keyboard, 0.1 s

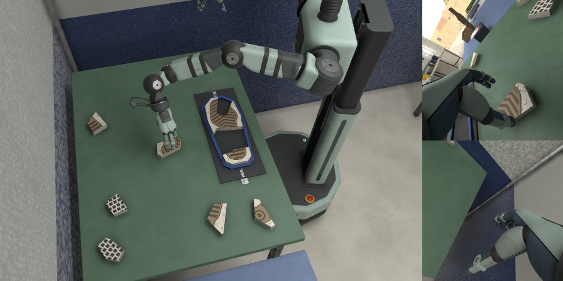R 10 966 1344, 1 100 0, -100 1 7, 81, tips 13 -10 103, 18 89 104, 3 90 105, -11 90 102. L -154 1105 797, 1 100 -1, -43 2 90, 70, tips 12 2 104, 20 -80 105, 5 -81 105, -8 -34 55. Base. Camera 1178, 0 81 58, 100 0 0

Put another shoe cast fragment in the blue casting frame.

L> d1 f9 x5 thumb 0 -3 1 middle 0 1 0
